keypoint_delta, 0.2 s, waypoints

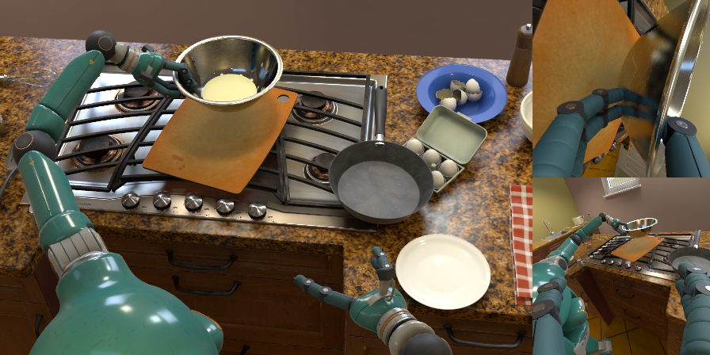R 64 1093 791, -47 23 85, 88 19 43, 126, tips 0 -75 146, 12 74 147, -12 74 147. L -261 1283 1493, 80 60 3, 60 -80 3, 0, tips 0 12 144, 12 -4 145, -12 -4 145. Camera 1438, -4 73 68, 100 6 0

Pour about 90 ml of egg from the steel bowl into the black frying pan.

R500500500 L511496492501498502502498502t500473483i500521488m500522487
